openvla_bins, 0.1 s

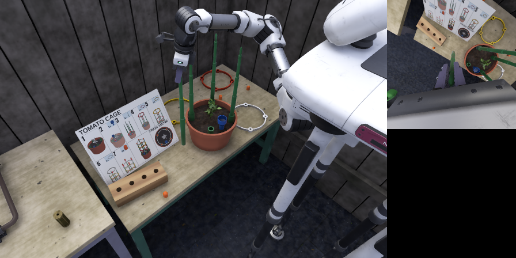R -56 -191 966, -18 64 75, 10 -74 66, 13. Base. Camera 1153, 0 -67 -74

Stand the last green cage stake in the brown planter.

146 117 132 128 127 128 0 128 128 128
